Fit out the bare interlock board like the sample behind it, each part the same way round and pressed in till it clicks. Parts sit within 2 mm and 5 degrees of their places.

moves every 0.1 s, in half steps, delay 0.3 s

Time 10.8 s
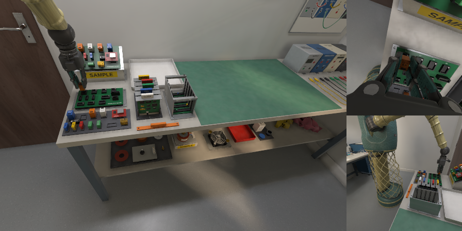C546 R397626418500600500597500524021e408470350

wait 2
R500502498498502500500
R500506498
R500510500
R500512500
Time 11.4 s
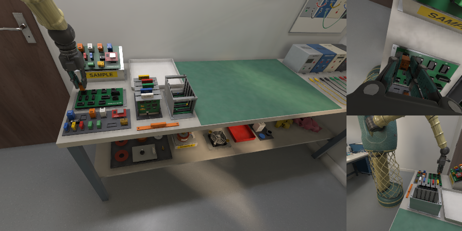C546 R397626418500600500597500523021e408470350

R500518500
R500522500
R500534498
R500550498
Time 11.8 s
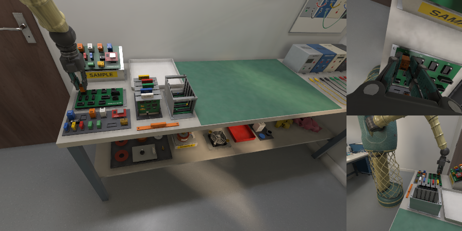C546 R397628418500600499597500523021e408471351

R500550500
R500550500
R500536500
R500520500
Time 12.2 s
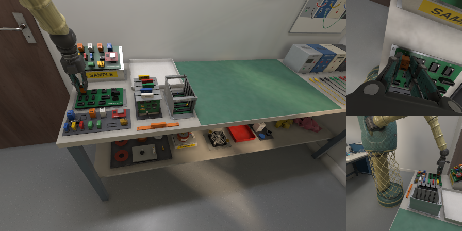C546 R397630418500600500597499523021e408474351

R500508500
R500496500
R500494500
hold
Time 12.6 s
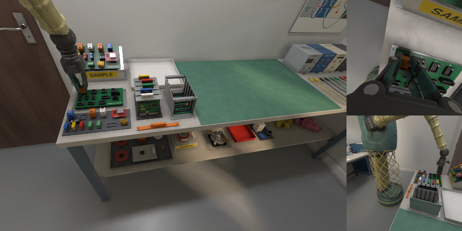C546 R397630418500600500597499523021e408473351

hold
R500494500500500500510
R500494500500500500508
hold
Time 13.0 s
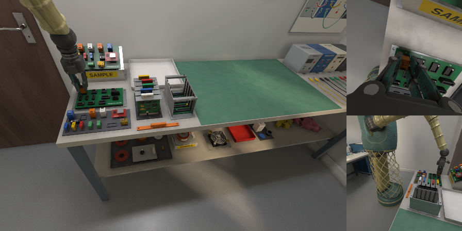C546 R397630418500600500597500523021e408473351

hold
hold
hold
hold
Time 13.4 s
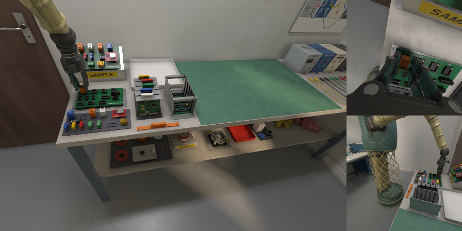C546 R397629418500600500597500523029e408472351

R500486498
R504474496500496500500
R516468484500478500500
R530472466500458500506
R545480455500440500500
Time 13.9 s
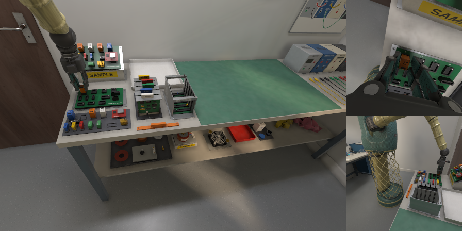C546 R397628418500600500597500523029e408472351

R554492446498430500500
R556500443498426500500
R554504444500426500500
R556506443500426500500
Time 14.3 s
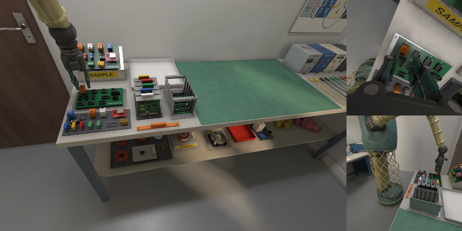C546 R404622412501600500587499549035e416462350

R556508441498426500500
R556512441498426500500
R554514444500426500500
R549514450500434500500
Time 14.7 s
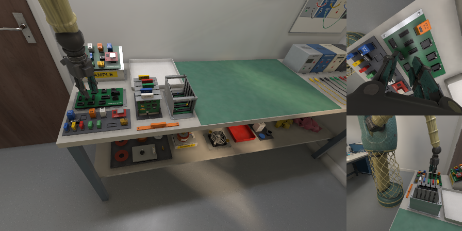C546 R417623398501600501542499591035e434455352

R541512457500444500500
R529510469500462500500
R518508482498478500500
R507506493498490500500
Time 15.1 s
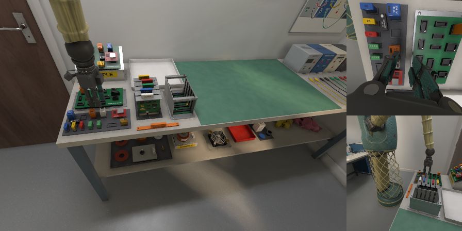C546 R427626388500600501497499600035e443454353

hold
R500500500
hold
hold
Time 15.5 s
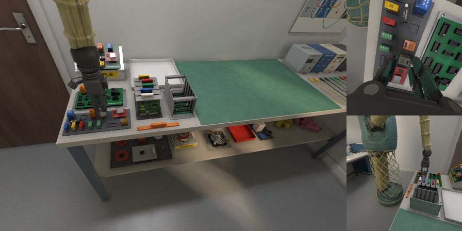C546 R432628384500600500477499597035e448455353

R500506500
R502516502
R502522502
R500524500
R500518498
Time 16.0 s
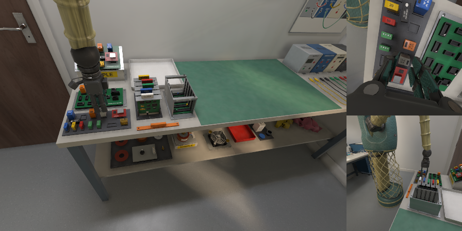C546 R432629384500600500477500597035e448456354

R500510498
hold
hold
R500500500502500500482
